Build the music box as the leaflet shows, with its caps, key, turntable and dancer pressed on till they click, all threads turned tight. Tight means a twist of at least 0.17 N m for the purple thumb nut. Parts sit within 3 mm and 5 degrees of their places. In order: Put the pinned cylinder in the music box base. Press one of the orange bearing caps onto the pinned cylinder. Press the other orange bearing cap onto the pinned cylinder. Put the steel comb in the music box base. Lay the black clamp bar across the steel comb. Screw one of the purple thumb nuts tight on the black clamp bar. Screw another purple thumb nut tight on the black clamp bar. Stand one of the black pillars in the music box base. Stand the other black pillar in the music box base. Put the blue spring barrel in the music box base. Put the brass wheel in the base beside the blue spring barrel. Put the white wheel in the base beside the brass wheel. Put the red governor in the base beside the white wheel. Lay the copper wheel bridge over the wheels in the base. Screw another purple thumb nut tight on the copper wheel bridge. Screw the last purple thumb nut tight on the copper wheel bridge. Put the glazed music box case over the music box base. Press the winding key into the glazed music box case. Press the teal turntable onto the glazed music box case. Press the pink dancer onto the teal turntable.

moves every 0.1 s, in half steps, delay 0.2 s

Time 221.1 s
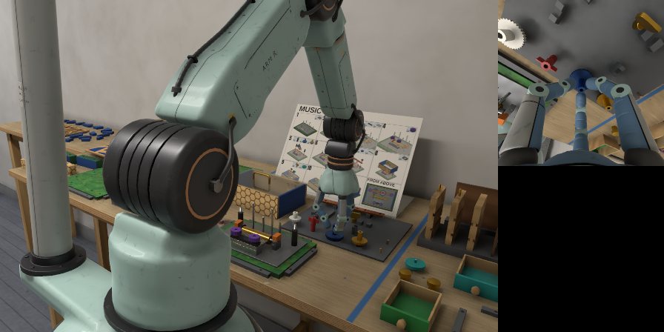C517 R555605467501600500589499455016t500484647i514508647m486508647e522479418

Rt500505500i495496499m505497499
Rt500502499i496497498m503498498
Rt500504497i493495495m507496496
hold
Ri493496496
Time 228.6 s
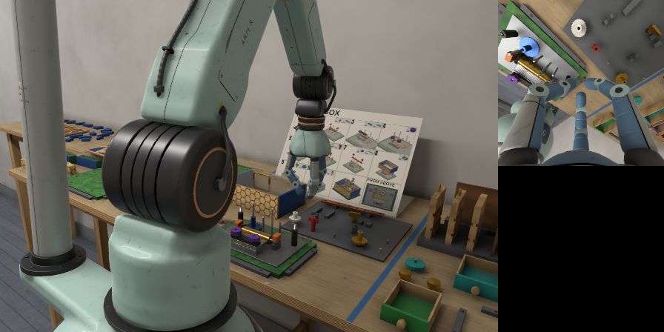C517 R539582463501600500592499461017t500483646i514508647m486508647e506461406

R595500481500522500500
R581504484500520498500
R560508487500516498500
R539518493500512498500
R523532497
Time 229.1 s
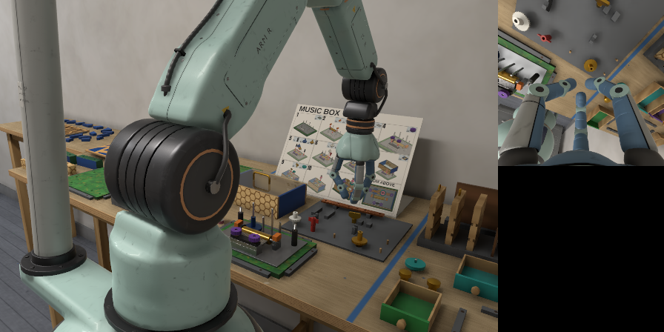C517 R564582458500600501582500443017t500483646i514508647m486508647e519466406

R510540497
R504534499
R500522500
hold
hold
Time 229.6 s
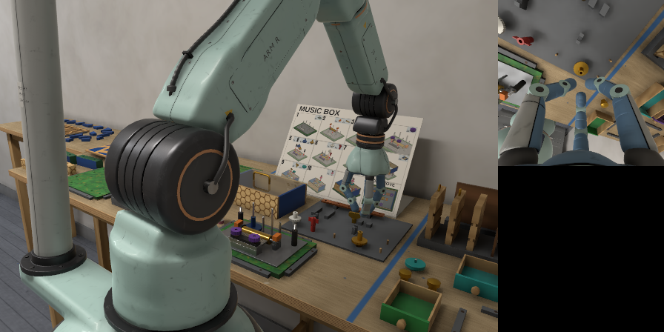C517 R568591457501600500580500440017t500483646i514508647m486508647e524471408

hold
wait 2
R500514500t500497501i503502500m497502500
R500528500t500497501
R502540500t500498500
R502546500498498500500
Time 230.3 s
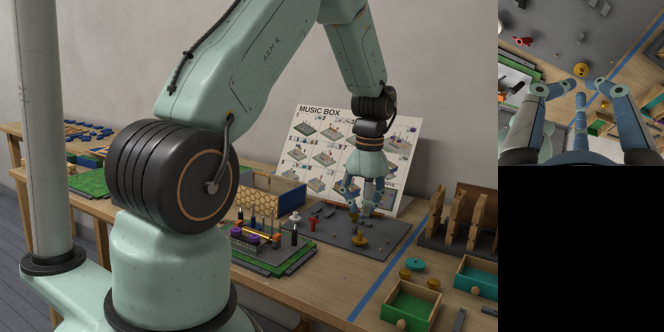C517 R568592457501600501580500440018t500483647i514508647m486508647e524472409

R500544500
R500534502500500500500
R500526500
R500518500
R500512500
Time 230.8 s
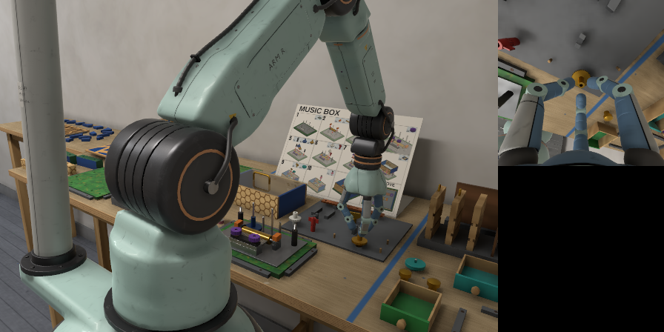C517 R568603458501600500580499441023t500481647i517510647m483510647e528478413

R500504500
hold
hold
Rt500505500i495497500m505497500
hold
Rt500505500i495497500m505497500
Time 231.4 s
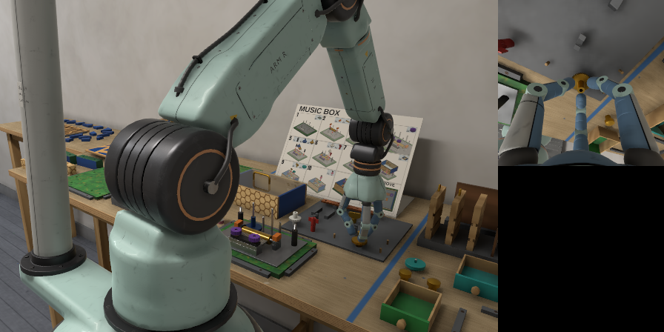C517 R568605457501600500580499440023t500481647i517510647m483510647e528479413

Rt500505500i494497499m505497499
Rt500505500i494497499m505497499
Rt500505500i495497500m505497500
Rt500502499i497498498m502499499
Rt500504497i493496495m506497496
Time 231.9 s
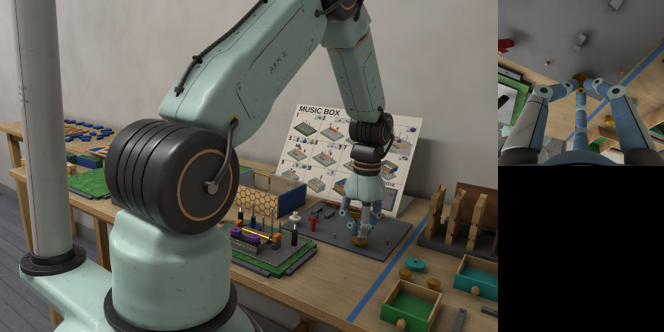C517 R568605457501600500580499440009t500487647i511506647m489506647e528479413

hold
Ri494496496
Rm505497497
Ri495497498m504498498
Rt500503499i496498498
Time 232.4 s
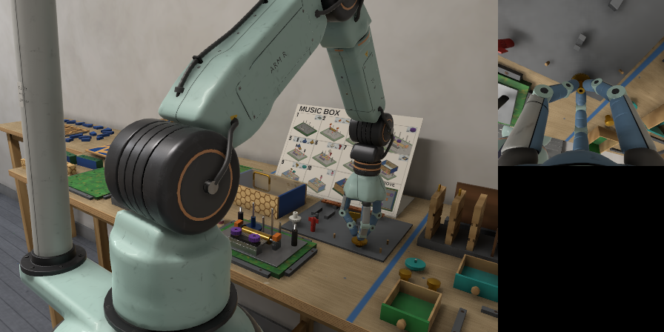C517 R568605457501600500580499440008t500488646i510506647m490506646e529479413

hold
hold
R500482500
R500460500
R496442500
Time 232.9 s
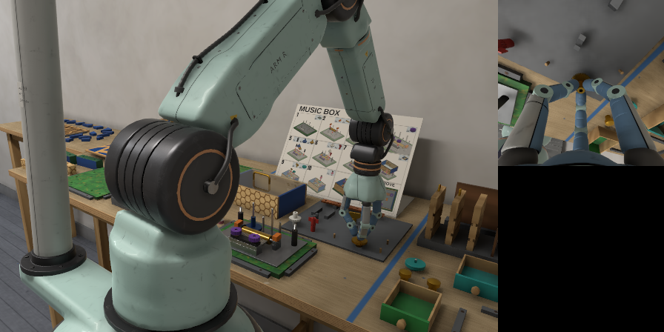C517 R568605457501600500580499440008t500488647i510506647m490506646e528479413

R486434502500498500500
R459446505500490502500
R432462510500482502500t500504498i494497497
R410470513498476500500t500505498i494496497m505497498
R397470516500472500500
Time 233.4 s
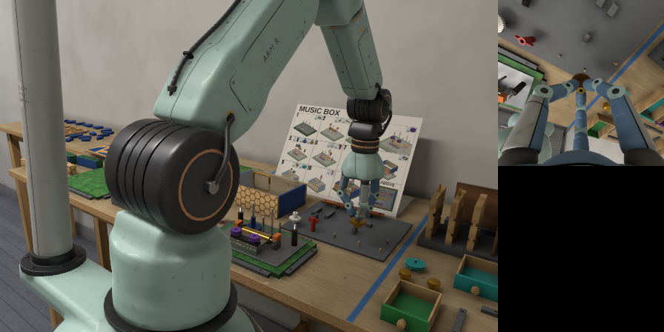C517 R564592458501600500582500443008t500488647i510506647m490506646e522471409

R393470515500472500500
R393472515500472502500
R393472517500472502500
R395472517500472502500
R404476514500474502500
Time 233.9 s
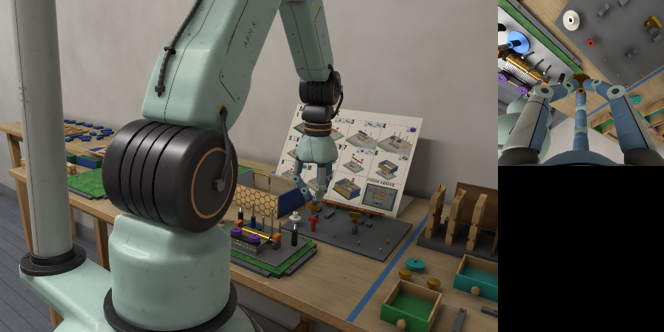C517 R537584462501600500594499465008t500488647i510506647m490506647e507461406

R416482512500476502500
R440500509500484502500
R461520505500490502500
R479538504
R492544503
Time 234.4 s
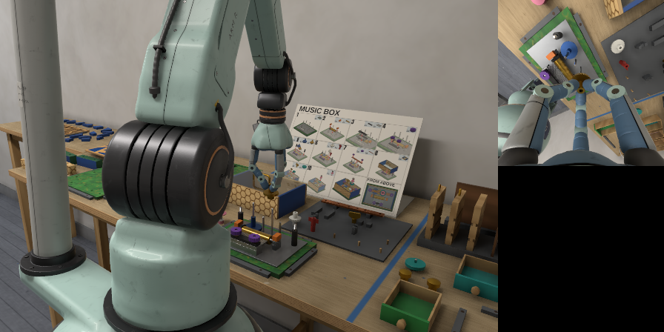C517 R514579466501600500599499486008t500488647i510506647m490506647e496457405

R500540500
R502532500
R500518500t500503499i496497498m504498498
R500504500
Rt500503498
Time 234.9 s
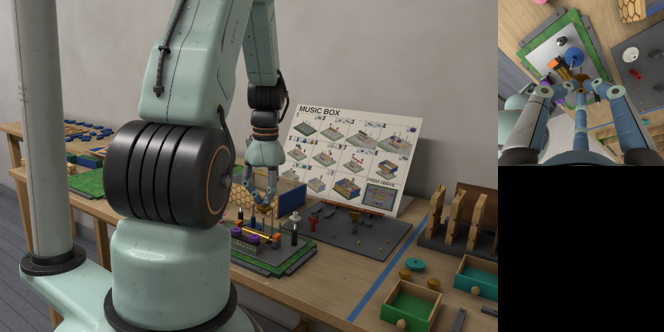C517 R511589466500600500599500488008t500488647i510506647m490506647e497461411

hold
hold
R500504500
R500510500
R500514500
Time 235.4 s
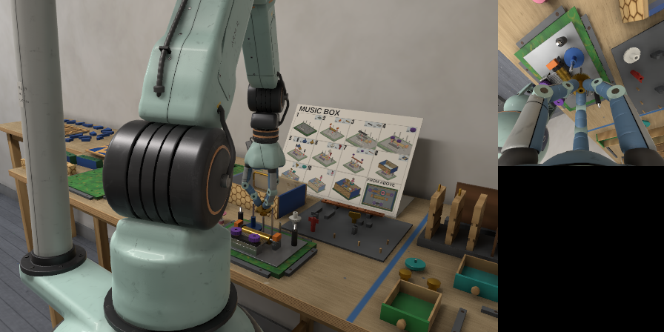C517 R511590466500600500599500488008t500488646i510506647m490506647e497461411

R500512500
hold
hold
R500500500
Ri494498497m505498497
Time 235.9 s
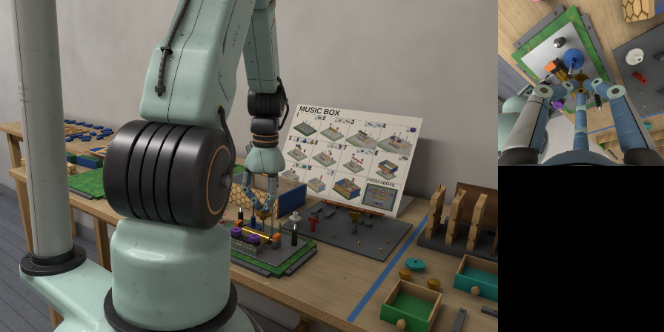C517 R511592466500600500599500488008t500488646i510506647m490506647e497463413

R500502500t500505498i494497497m506497497
R500514500
R500528500
R500538500t500504498
R500540500
R500530498
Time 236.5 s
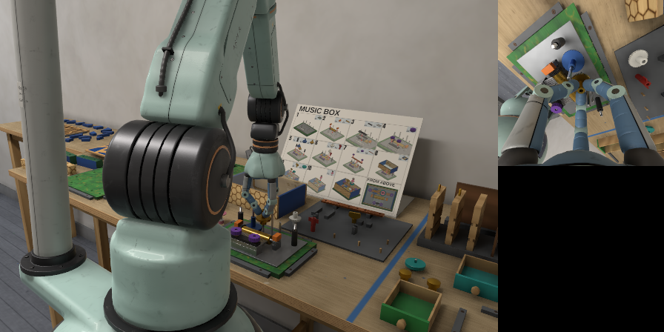C517 R511597466500600500599500488008t500488646i510506647m490506646e498464415

R500520500
Rt500503499m505498498
Ri495497498m504498498
R500500500
hold
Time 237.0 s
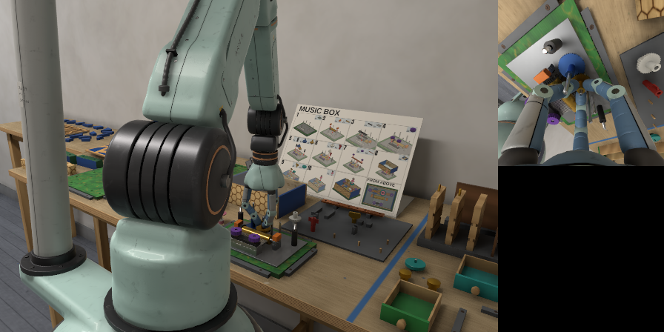C517 R511603466500600500599500488008t500488646i510506647m490506647e499468419

Rt500503499i496498498m503499498
Rt500501499i499499499m501500499
Rt500499500i501501500m499501500
Rt500497500i503502500m497502500
Rt500496500i504502500m497502500
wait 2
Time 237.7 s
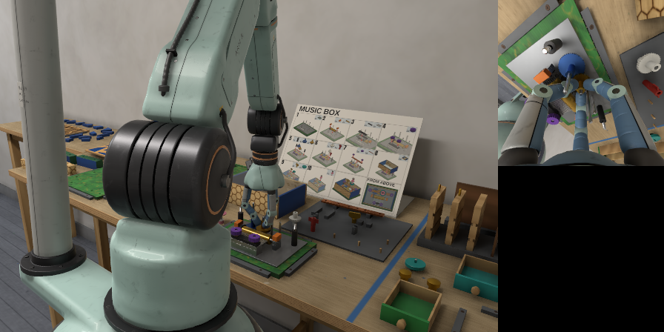C517 R511603466500600500599500488012t500486647i512507647m488507646e499468419

hold
R500498500
R500482500
R500462500
R500436498
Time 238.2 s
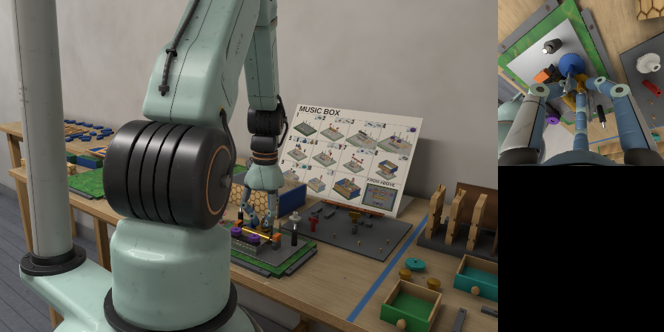C517 R511602466500600500599500488017t500483647i515508647m486508647e499468419

R502418502
R513426512498502500500
R529450524498506500500
R553478545500512500500
R569502559500516500500
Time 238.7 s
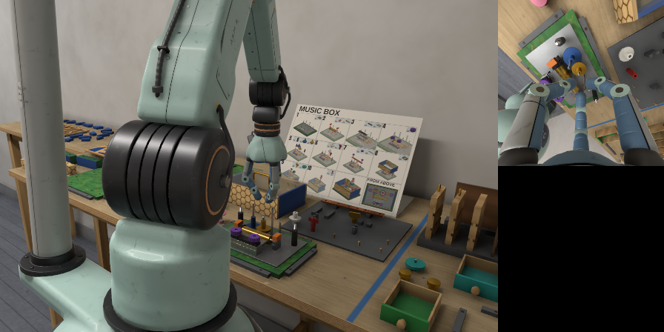C517 R513585468500600500599500487017t500483647i515508647m486508647e497460410

R573514561500518500500
R566514554500516498500
R547516540502512498500
R529518526502508498500
R513522512
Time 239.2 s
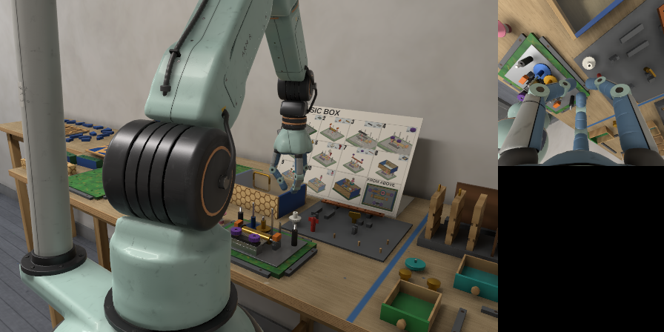C517 R530586482500600499596500473017t500483647i515508647m486508647e504468417

R505524505
R500516500
hold
hold
hold
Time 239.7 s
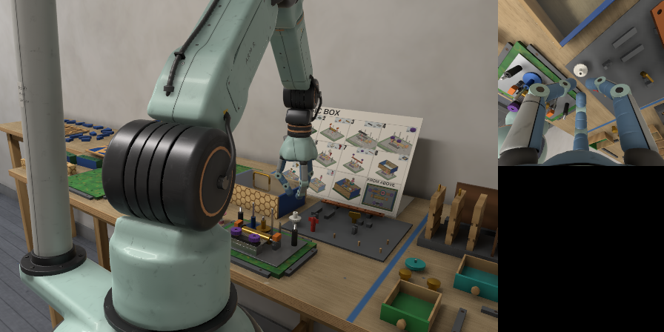C517 R533590484501600500596499471017t500483647i515508647m486508647e507473421

hold
R500514500t500497500i502501499m497501500
R500528500
R500542500
R500548500m499501500
R500544500
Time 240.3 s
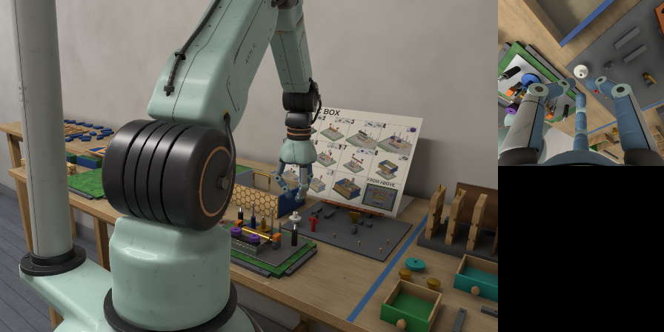C517 R533594484501600500596499471021t500481647i516509646m484509646e508476423

R500536500
R500526500
R500520500
hold
hold
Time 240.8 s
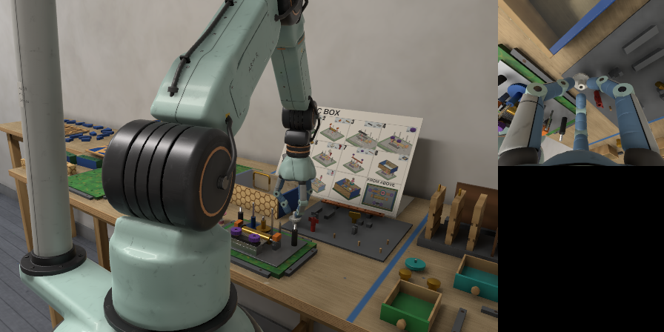C517 R533604484501600500596499471023t500480647i516509646m483510646e509480427

R500500500
hold
Rt500505500i496498500m504498500
hold
Rt500505500m504497500
Rt500505500i496498500m504497500
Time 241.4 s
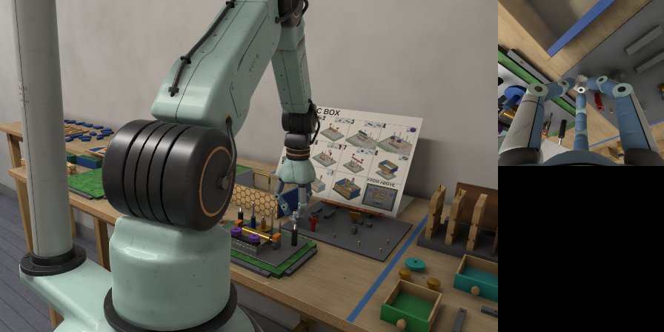C517 R533605484501600500596499471019t500483647i515509646m485509647e509481427

Rt500505500i496498500m504497500
Rt500505500i496498500m504498500
Rt500501500i500499500m501500500
Rt500504498i496497497m505497497
Rt500504497i494496496m506496496
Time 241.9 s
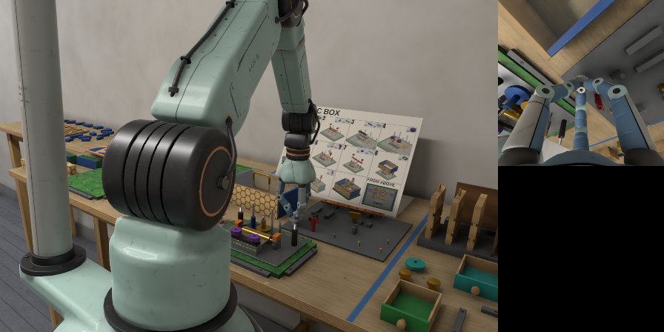C517 R533605484501600500596499471009t500489647i511507647m489506647e509481427

Rt500506497i493496496m507496496
Ri494497497
hold
hold
R500486500
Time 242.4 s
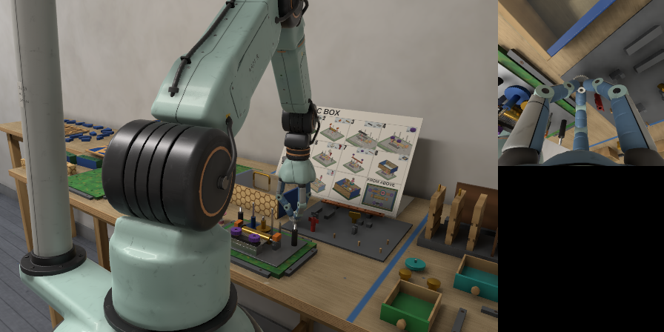C517 R533605484501600500596499471007t500489647i511506646m490506646e509481427

R500470498
R497456494500498500500
R492450487
R477448471500494502500
R462448451498488502500
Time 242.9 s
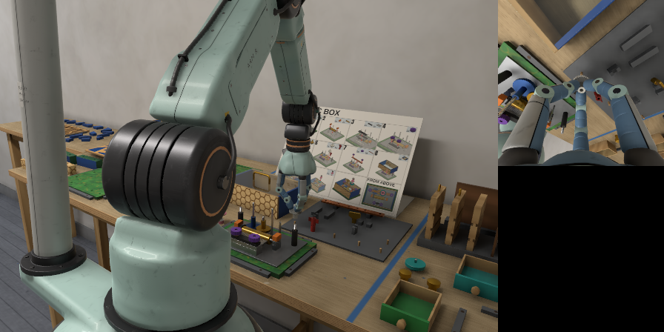C517 R532598483501600500596499472007t500489647i511506646m490506646e508477425

R455446440498486500500
R451442436500486500500
R457448442500486500500
R465460453498488500500
R474478467498492502500
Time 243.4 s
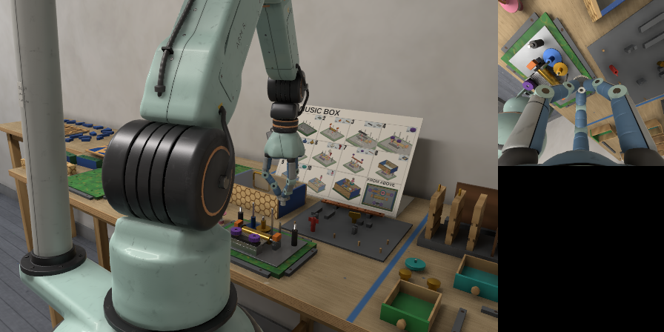C517 R521583469501600501598499482007t500489647i511506646m490506646e501462411

R483494476498494502500
R492510487
R497518494
R498514498
hold
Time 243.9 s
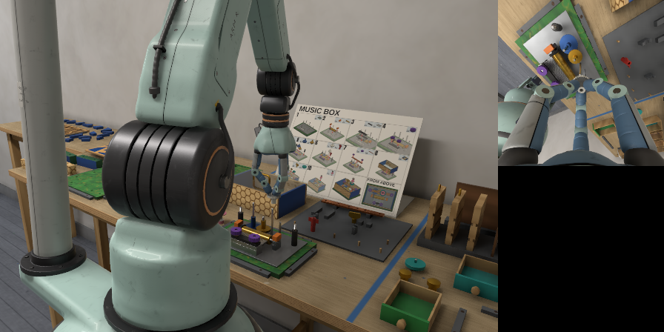C517 R516581462500600500599500488007t500489647i511506646m490506646e497456403

hold
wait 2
R500506500
R498512500502500498500
R498514500
R498512502
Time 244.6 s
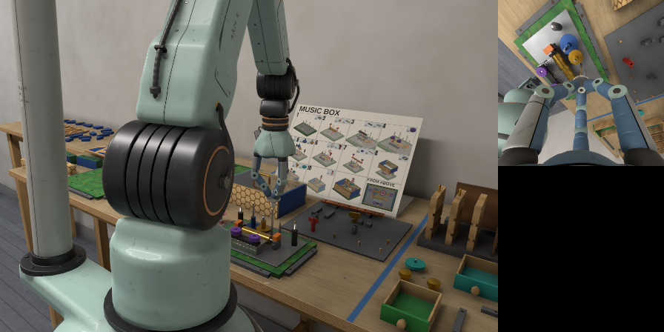C517 R516583462500600500599500488007t500489647i511506646m490506646e497457405

R500508502
R500504500
Rm505496498
hold
R500502500
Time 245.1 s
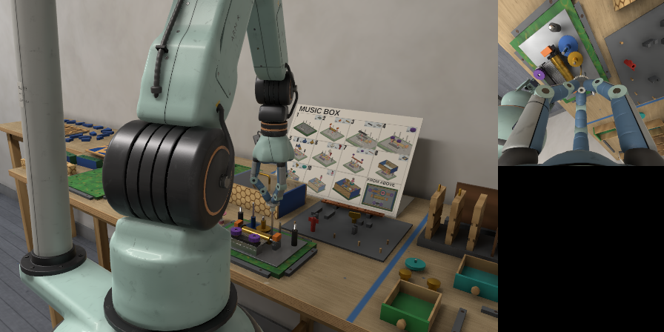C517 R516585462501600501599499488007t500489647i511506646m490506646e498458406

R500514500
R500530500
R500548500
R500558500
R500554500
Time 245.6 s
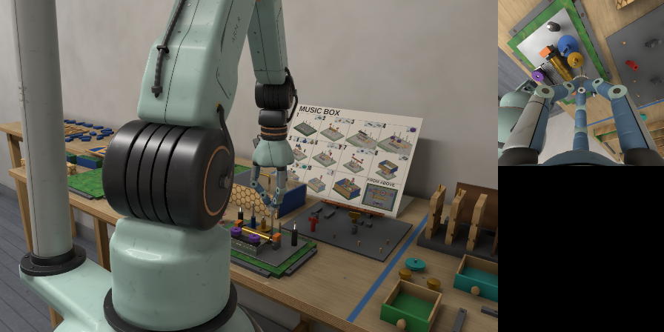C517 R516590462501600501599499488007t500489647i511507646m490506647e499461410

R500548500
R500534500
R500520500i494496498m506497497
R500508500
hold
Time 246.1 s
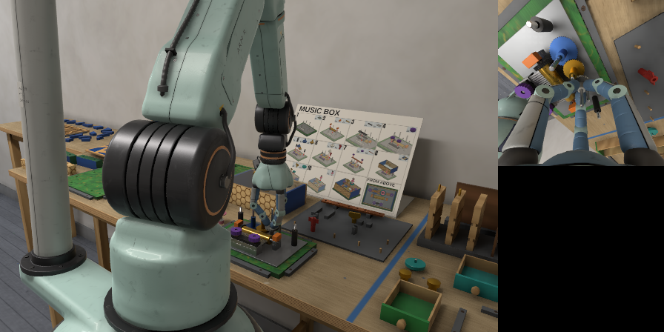C517 R516602462501600501599499488007t500489647i511507646m490506647e501466416

hold
Rt500503499i497498498m503498498
Rt500501500i500500499m500499500
Rt500498500i502501500m498501500
Rt500496500i504502500m496502500
hold
Rt500497500i502501500m497502500
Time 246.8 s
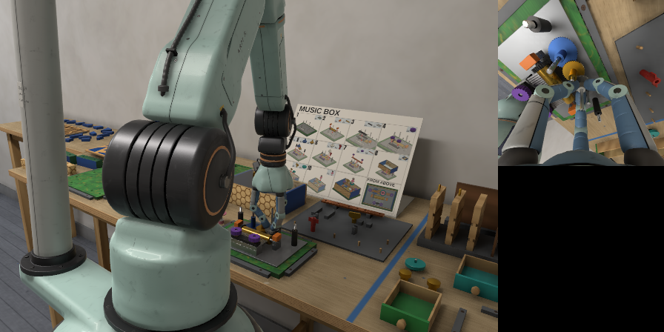C517 R516602462501600501599499488010t500488647i512507647m489506647e501467417

hold
hold
R500492500
R500474500
R500452500
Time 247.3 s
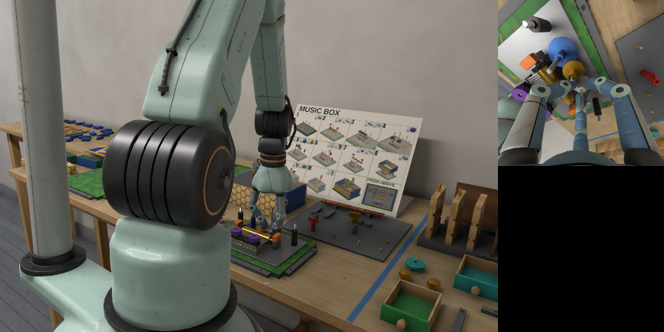C517 R516602462501600501599499488017t500484647i515508647m485508647e501467417

R500432500
R506430503500496500500
R515448508498488500500t500499500
R530474516498470500500
R549492526500446500500
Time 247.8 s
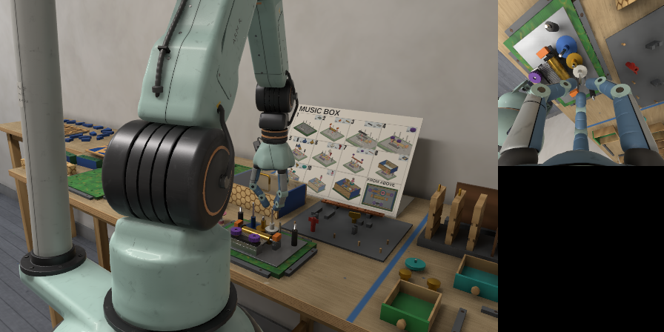C517 R517588463501600501600499491017t500484647i515508647m485508647e499460408

R563504532500430502500
R572510535498422502500
R572512537500422500500
R568512537500426500500
R557512529500438500500
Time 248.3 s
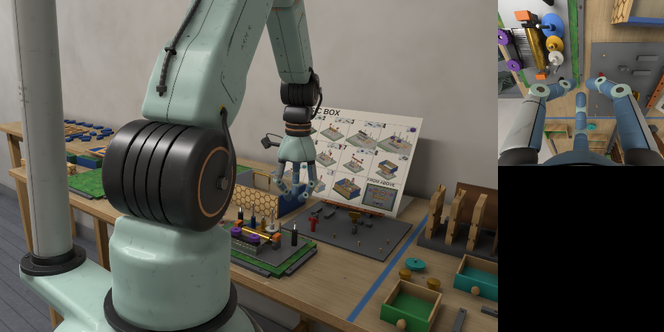C517 R532587470500600500589500546018t500483647i515508647m485509647e505464411

R542510521500454500500
R527510513500470498500
R511512505500486498500
R502512500
R500506500
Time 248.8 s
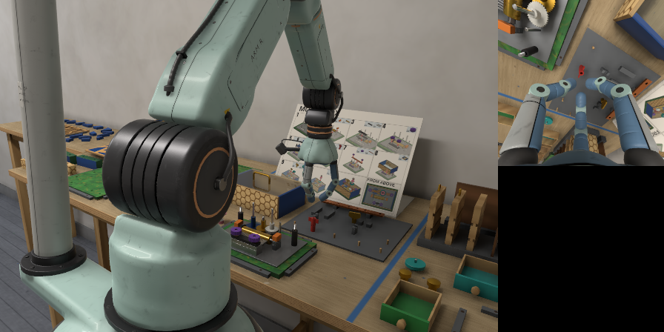C517 R544590476500600500561500579018t500483647i515508647m485509647e512471417

hold
R500500500
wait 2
R500514500t500496500i504502500m497502500
R500528500502500500500
R500536500502498500500i503502500
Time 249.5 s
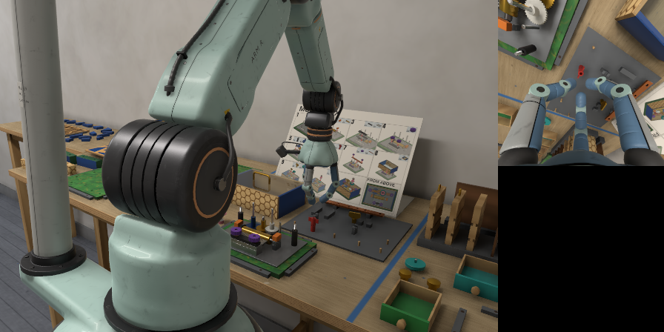C517 R544591476501600500560500580018t500483647i515508647m485509647e512472418

R502540500
R502542500
R502536500
R500530500
R500524500
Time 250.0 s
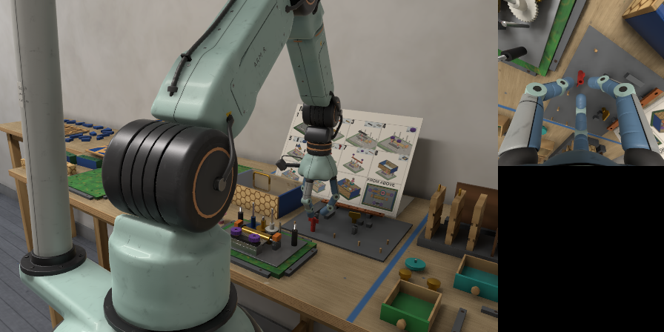C517 R544601476500600501560499580025t500479647i518511647m482510647e515477421

R498514500
hold
hold
hold
Rt500506500i495497500m505497500
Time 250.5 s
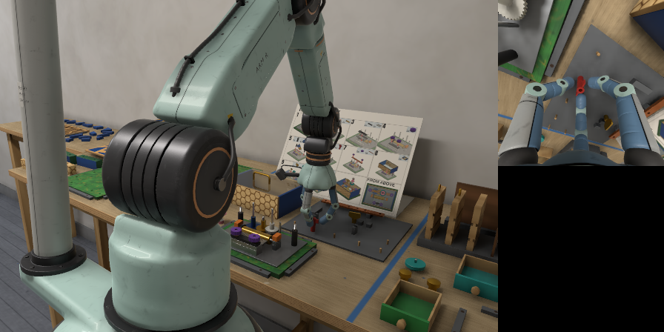C517 R544606476501600501560499580025t500479647i518511647m482510647e516480423

hold
Rt500506500m505497500
Rt500506500i495497500m505497500
Rt500506500i495497500m505497500
Rt500501499i495497499m506497499
Rt500500499i494496499m501499499
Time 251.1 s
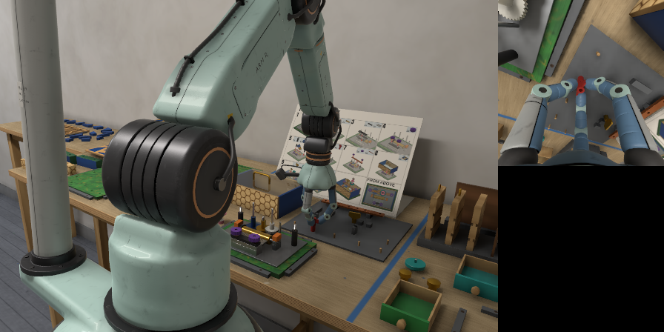C517 R544606476501600501560499580013t500486647i513508647m487507647e516480423

Ri496497499
Rt500508497i495497497m505496497
Rt500509497i495496497m507495497
Rt500508497i497497497m506496497
Rt500506498i496496497m505496498
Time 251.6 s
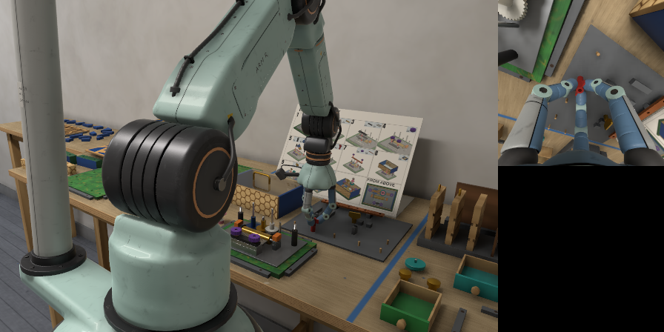C517 R544606476501600501560499580009t500486647i510506648m490506647e516480423

hold
Ri495495497m504496498
hold
hold
R500486500
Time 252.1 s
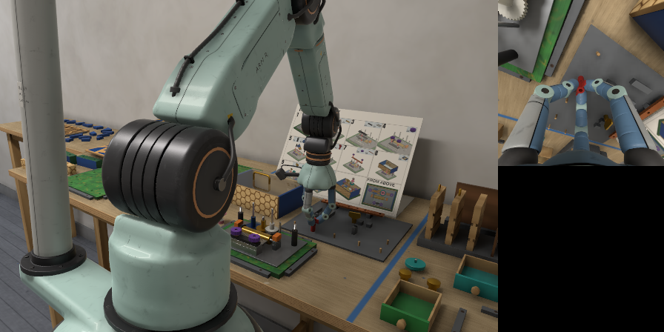C517 R544606476501600501560499580008t500487648i510507647m491506647e516480423

R500470500
R496460498
R489458491
R472460478
R452466464
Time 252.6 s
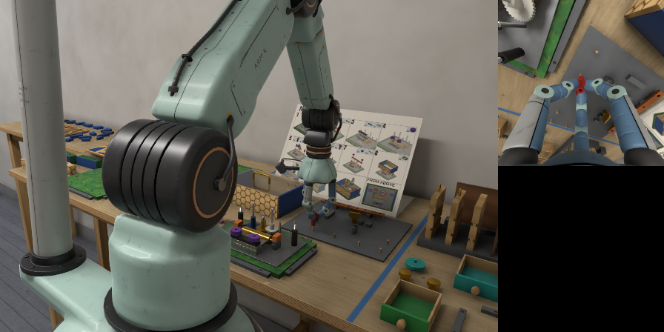C517 R544600476501600501560499580008t500487648i510507647m491506647e514477421

R437464452
R432462449
R437466452
R447474459i495494497m504495497
R461488471t500507497m505495497
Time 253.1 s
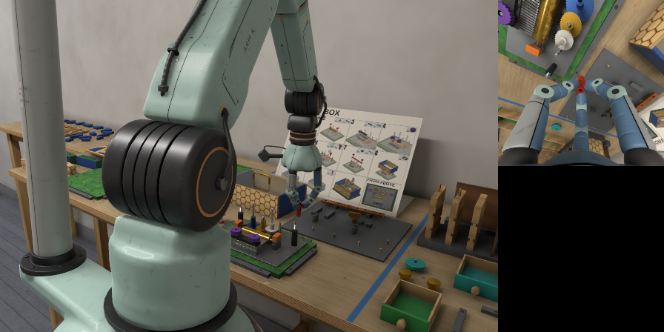C517 R531590466501600501560498580008t500487648i510507647m491506647e506464411

R474502481498500502500
R487514490
R495520495
R498514498
hold
